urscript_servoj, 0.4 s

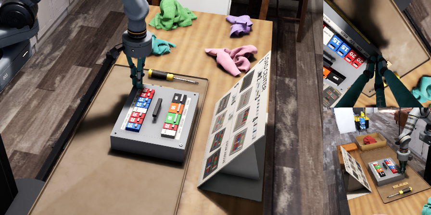R joints -52 34 42 108 -9 35 -79, 508 235 920, 0 0 -100, -100 3 0, 9. Torso joints 832. Base. Camera 836 -934 1837, -15 75 -65, 97 22 3
servoj([-0.8991, 0.5871, 0.7345, 1.8781, -0.1621, 0.6088, -1.3839])
rq_move(236)
set_torso([0.832])
set_base([0.000, 0.000, 0.0000])

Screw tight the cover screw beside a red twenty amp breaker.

servoj([-0.8502, 0.5198, 0.7223, 1.9059, -0.1553, 0.5909, -1.6762])
rq_move(206)
